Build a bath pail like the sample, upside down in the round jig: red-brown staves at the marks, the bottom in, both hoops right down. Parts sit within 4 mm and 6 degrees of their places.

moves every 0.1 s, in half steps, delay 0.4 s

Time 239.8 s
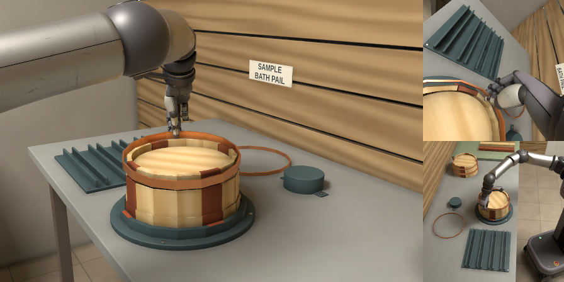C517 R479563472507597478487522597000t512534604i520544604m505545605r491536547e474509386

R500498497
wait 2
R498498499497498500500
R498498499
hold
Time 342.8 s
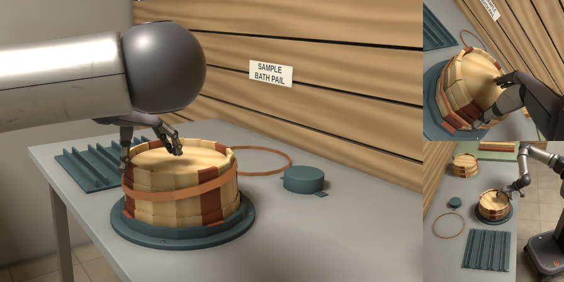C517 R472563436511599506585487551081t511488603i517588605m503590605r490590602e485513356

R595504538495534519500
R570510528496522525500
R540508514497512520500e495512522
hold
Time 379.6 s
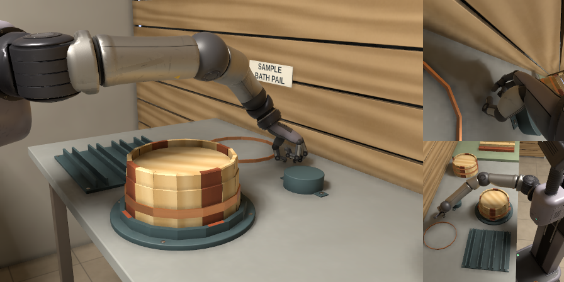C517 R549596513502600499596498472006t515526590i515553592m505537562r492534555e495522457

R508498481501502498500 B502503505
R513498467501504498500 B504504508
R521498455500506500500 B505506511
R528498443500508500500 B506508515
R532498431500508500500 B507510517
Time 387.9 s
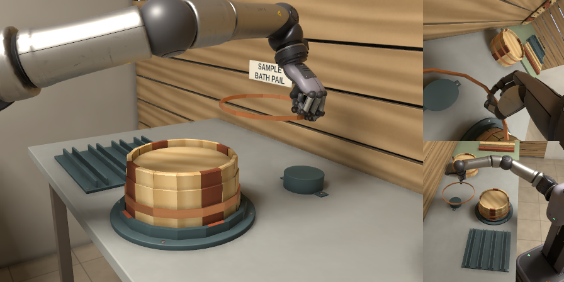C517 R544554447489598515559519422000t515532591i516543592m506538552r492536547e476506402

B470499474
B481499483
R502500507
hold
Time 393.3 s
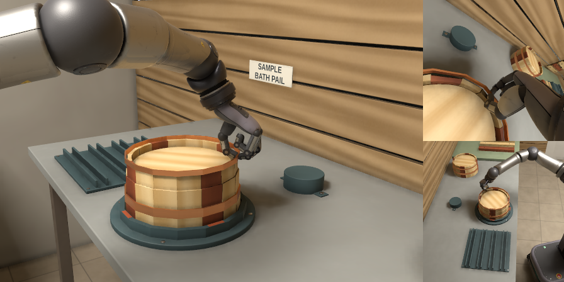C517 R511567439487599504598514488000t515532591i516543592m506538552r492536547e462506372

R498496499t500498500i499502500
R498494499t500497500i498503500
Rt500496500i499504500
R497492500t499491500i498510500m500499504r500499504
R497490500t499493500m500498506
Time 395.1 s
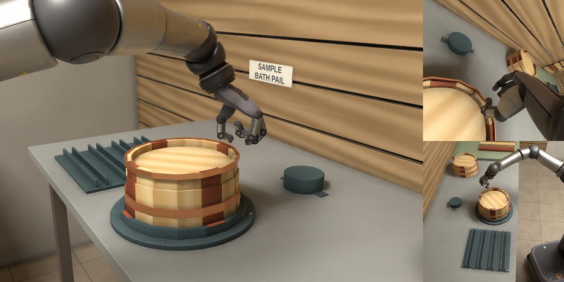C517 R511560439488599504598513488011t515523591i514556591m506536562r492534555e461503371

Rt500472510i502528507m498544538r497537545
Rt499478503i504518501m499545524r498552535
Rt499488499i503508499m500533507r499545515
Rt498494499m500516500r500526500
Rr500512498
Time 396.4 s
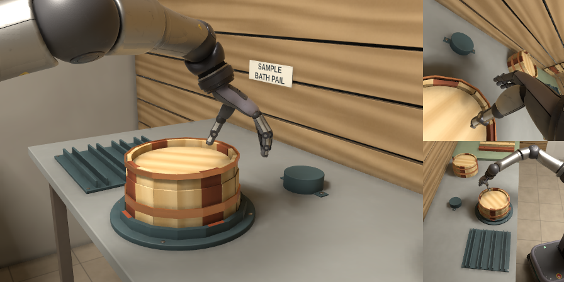C517 R509560441487599501599513496081t513489603i518589604m503589605r489590602e461503371

R460496540501456496500
R460496540501456498500
R467504535499462502500
R476512527498472506500
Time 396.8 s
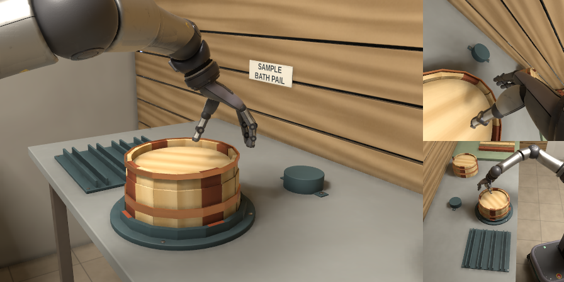C517 R502559448490599498597510523081t513489603i518589604m503589605r489590602e461503371

R486512517498484506500
hold
hold
hold
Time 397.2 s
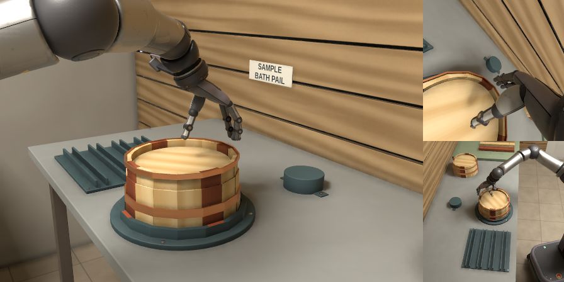C517 R496560454491599495589511544081t513489603i518589604m503589605r489590602e461503373

hold
hold
hold
hold
hold
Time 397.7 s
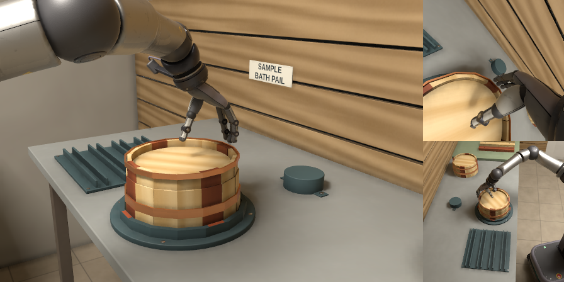C517 R496561455489599494587512547081t513489603i518589604m503589605r489590602e461503374

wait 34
R496502499
R496506499
R496510499
R496510499
R497510500
R498512499
R498512499
R497510500
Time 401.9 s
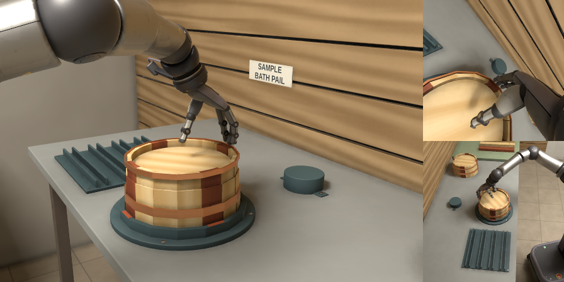C517 R496562455489599494587512547081t513489603i518589604m503589605r489590602e461504374

R497506500
hold
hold
hold
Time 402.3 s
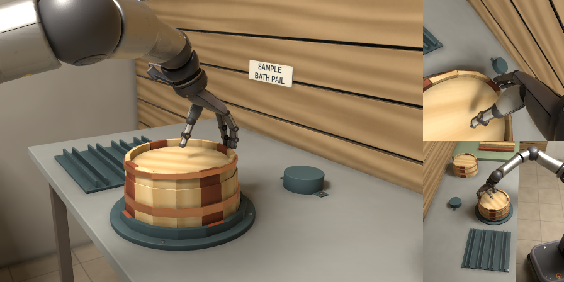C517 R496564455489599494587512547081t513489603i518589604m503590605r489590602e461504374

hold
hold
hold
hold
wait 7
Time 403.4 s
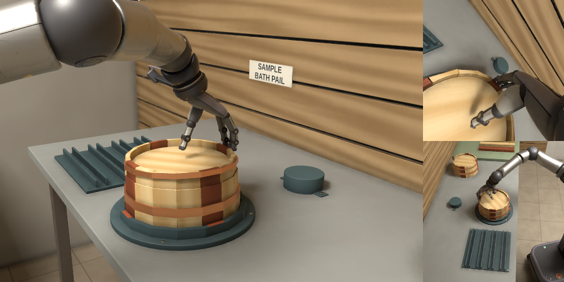C517 R496565455489599494587512547081t513489603i518589604m503590605r489590602e461505374

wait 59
R499486502501500498500
R502474501502498494500
R498468496505490491500
R494472488506480489500e504504463
R491480480506470492500
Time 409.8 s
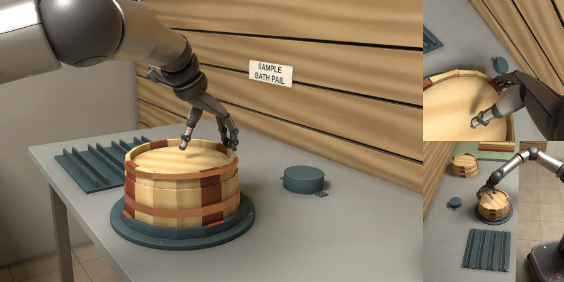C517 R496565455489599494587512547081t513489603i518589604m503590605r489590602e461504374

R489488476505462494500
R487494472504456495500
R487498472504456495500
R487498472504456495500
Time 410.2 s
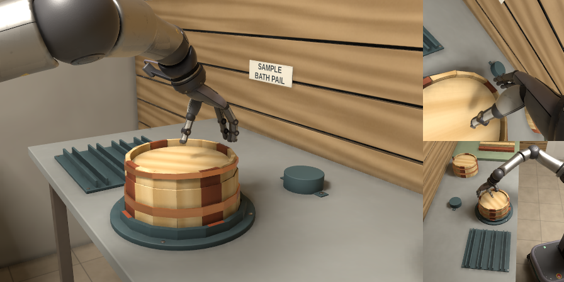C517 R495560454495600497583506556081t513489603i518589604m503590605r489590602e462504368

R488498470505456497500
R487496472505456497500
R490496471505456497500
R488498473505454497500
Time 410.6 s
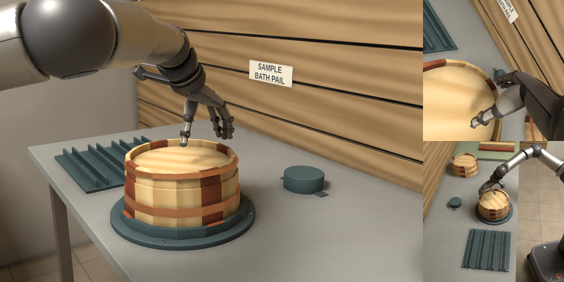C517 R494560449499600498565502576081t513489603i518589604m503590605r489590602e462507359

R488498473505454497500
R488500470504456498500
R488498470506456499500
R490498471506456499500
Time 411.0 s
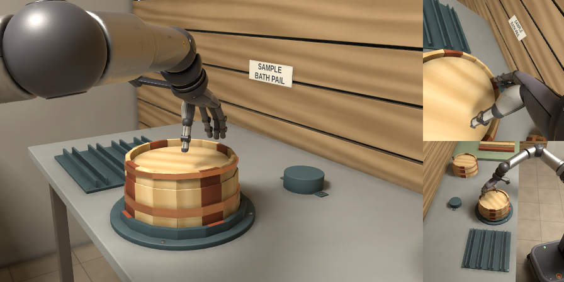C517 R492559444501600502542498591081t513489603i518589604m503590605r489590602e462510350

R490498471506456499500
R490498471506454499500
R488498473506456499500
R492504475513462500500
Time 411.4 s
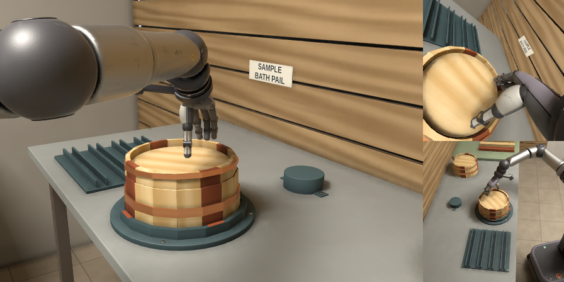C517 R490559439500600505517495598081t513489603i518589604m503590605r489590602e461514345

R493510479517470501500
R496510486514482501500
hold
hold
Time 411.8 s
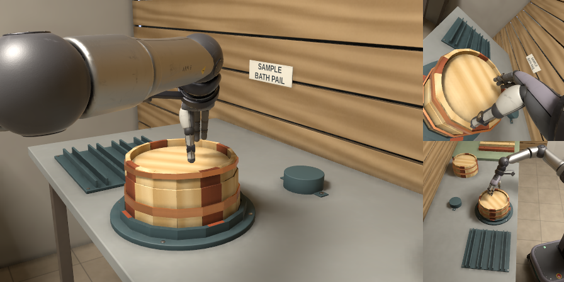C517 R489559434499600510491490599081t513489603i518589604m503590605r489590602e460516342

hold
hold
hold
hold
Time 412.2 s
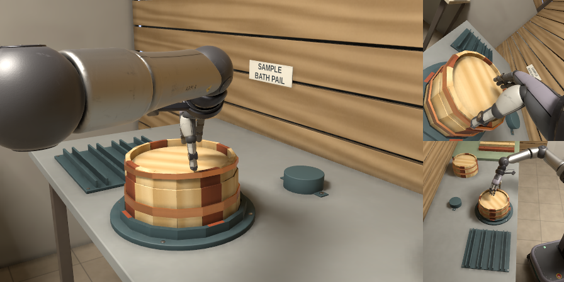C517 R489561432497599516483484597081t513489603i518589604m503589605r489590602e459518340

R497498500
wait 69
R498504499
R498508496
R498512496500498500500
R498512499
R498512499
R498512499
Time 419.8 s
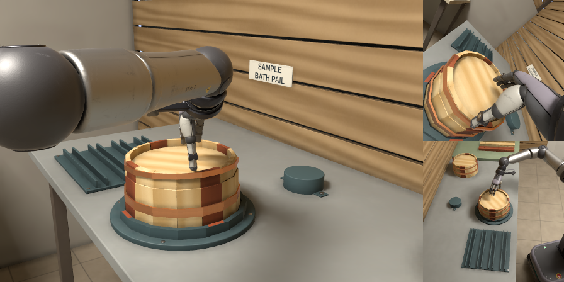C517 R489562432497599516483484597081t513489603i518589604m503589605r489590602e459518339

R500514497502500501500
R500514497504500501500t501503501
R498512499507500501500
R497512500507500501500
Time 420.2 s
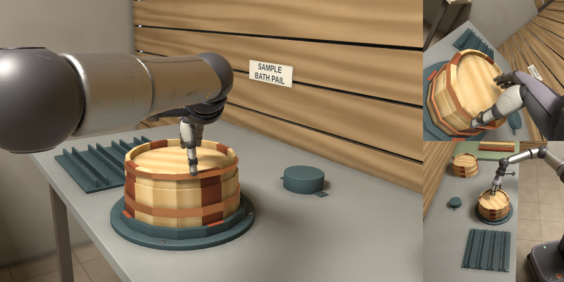C517 R489563431497599515482484597081t512487602i518589604m503589605r489590602e459518339

R497512500507500501500t500504501
R497512500507500501500
hold
R499504502t500504501
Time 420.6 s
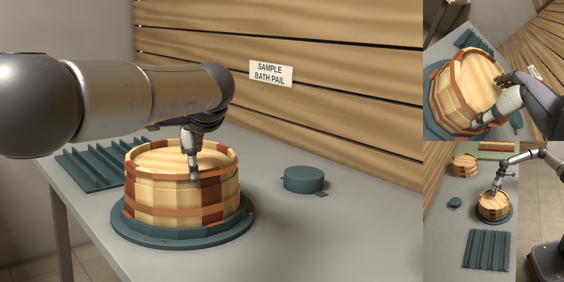C517 R489566431496598519482481597081t513488602i518589604m503589605r489590602e459519338

Rt500504501
Rt500504501
Rt500504501
Rt500504501
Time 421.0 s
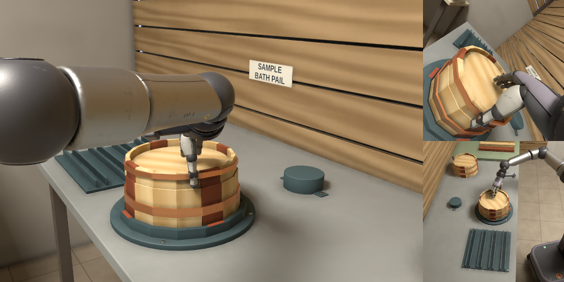C517 R489568431496598522482478596081t513489603i518589604m503589605r489590602e459520337

Rt500505501
hold
Rt500505501
hold
Rt500503500
Rt500502500
hold
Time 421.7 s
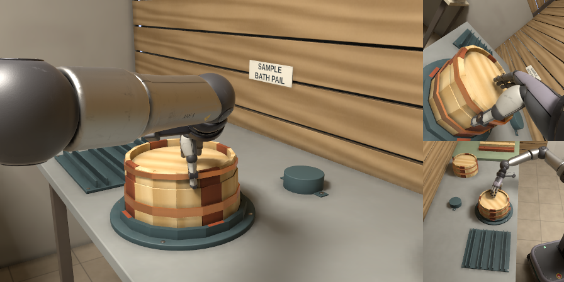C517 R489568431496598522483478596081t513491603i518589604m503589605r489590602e459520337

hold
hold
hold
Rt499503500
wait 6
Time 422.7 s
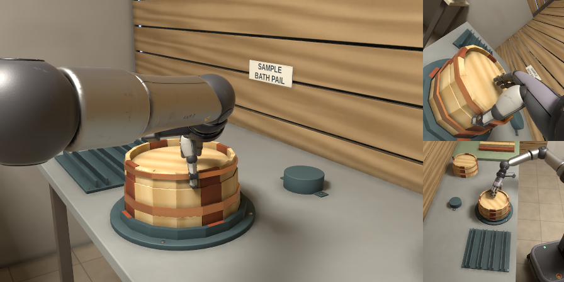C517 R489568431496598522483478596081t513491603i518589604m503589605r489590602e459520337

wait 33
Rt498502500
hold
hold
Rt499502501
hold
hold
hold
hold
hold
hold
hold
hold
hold
hold
Rt500503500
hold
hold
Rt499503501
hold
hold
hold
R499496502t500503501
R501490493507500501500
R501482486516500503500
R501470483526500506500t499503500
R500460484533500506500
R500456487539500508500t500497500
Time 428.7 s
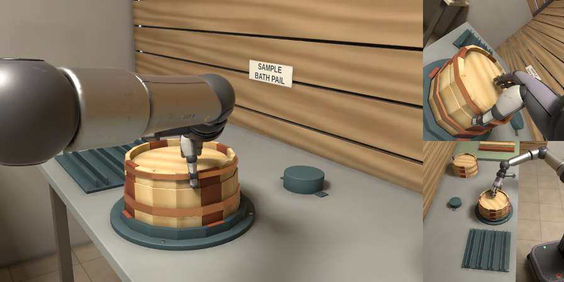C517 R489568431496597522483478596081t513491603i518589604m503589605r489590602e458520337

R499456492542500508500t500496500
R498464499543500507500t500496500
R499474504541500507500
R499486504529500505500
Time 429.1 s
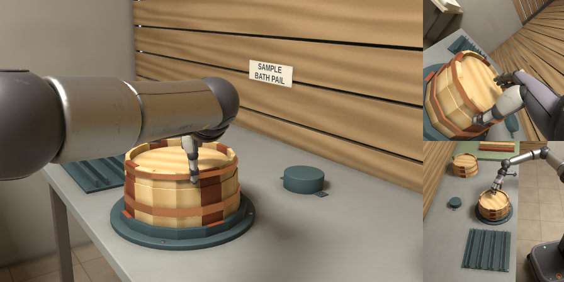C517 R489562429493592537483462591081t512494603i518589604m503589605r489590602e456523331

hold
hold
hold
hold
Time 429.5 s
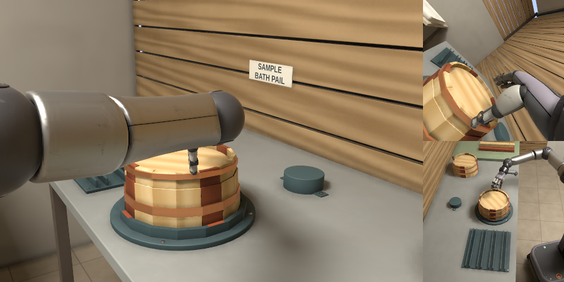C517 R489556429489580559486440578081t512489603i518589604m503589605r489590602e454524329

R497502503
R496506505
R496510505
R497512503
R499510502
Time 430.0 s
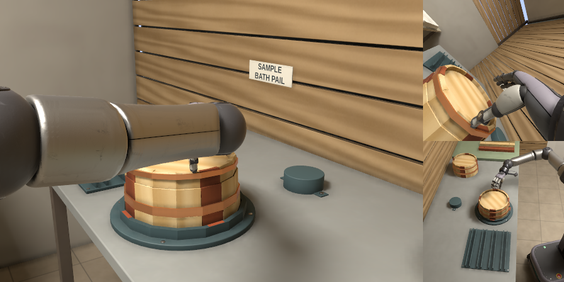C517 R489556429488577562486436576081t512489603i518589604m503589605r489590602e454524329

R499514502t501500500
R499514502
R497516503
R497518503
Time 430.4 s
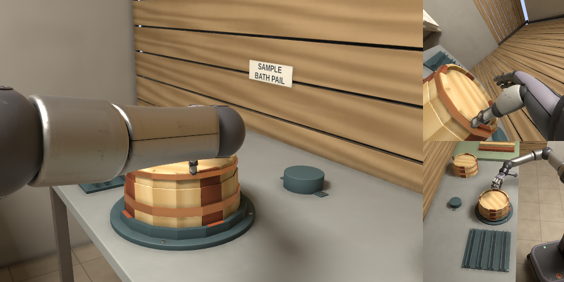C517 R489557429488577562486437576081t512490603i518589604m503589605r489590602e454524329

R499518504
R499518504t501499500
R499516504t501499500
R497518503
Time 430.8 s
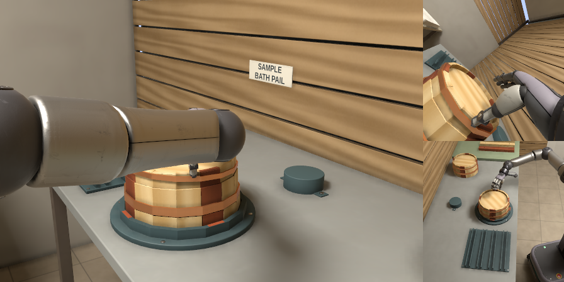C517 R489559429489578562486437576081t512490603i518589604m503589605r489590602e454524329

R497516503t500499500
R497514503
hold
hold
